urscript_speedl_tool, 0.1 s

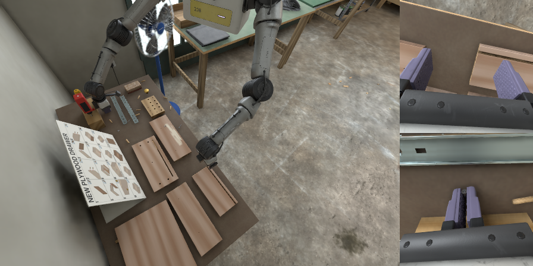R -525 905 716, 0 100 0, 65 0 -76, 7. L 73 829 378, 6 98 20, 57 13 -81, 94. Base. Camera 1700, 4 85 53, 100 -5 0

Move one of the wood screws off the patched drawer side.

speedl(in_tool([0.000, 0.000, 0.000, 0.00, 0.00, 0.00]), a=5) # right
rq_move(204) # right
speedl(in_tool([0.000, 0.000, 0.000, 0.00, 0.00, 0.00]), a=5) # left
rq_move(0) # left
set_base([0.000, 0.000, 0.00])
